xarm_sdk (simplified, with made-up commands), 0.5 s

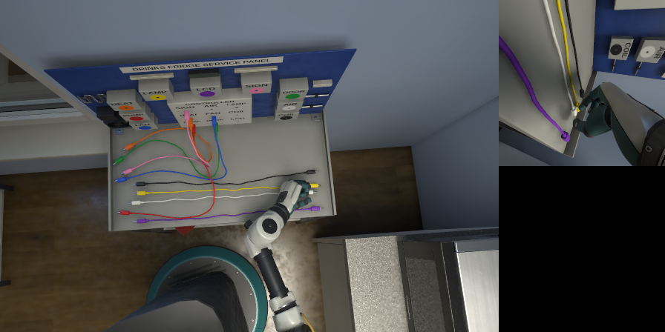R 307 -500 26, -20 -76 -62, 97 -26 0, 10, tips 15 29 124, 15 65 126, 7 44 74, -10 40 66, -22 39 60. Base. Camera 236 -290 1270, 17 -6 -98, -32 -95 0
arm.set_servo_cartesian([306.9, -500.1, 26.3, 179.6, 51.6, 74.6])
arm.set_gripper_position(89)
arm.move_thumb(14.9, 29.2, 124.5)
arm.move_index(15.3, 64.7, 125.9)
arm.move_middle(6.7, 43.7, 74.3)
arm.move_ring(-9.6, 40.4, 66.2)
arm.move_little(-21.6, 39.2, 59.9)
base.move(0.0, 0.0, 0.0)

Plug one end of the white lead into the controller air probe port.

arm.set_servo_cartesian([309.0, -500.5, 8.6, 179.7, 51.5, 74.6])
arm.set_gripper_position(87)
arm.move_thumb(14.8, 29.3, 124.5)
arm.move_index(15.2, 64.5, 125.8)
arm.move_ring(-9.6, 40.4, 65.5)
arm.move_little(-21.4, 39.3, 59.5)
base.move(0.1, 0.0, 0.0)
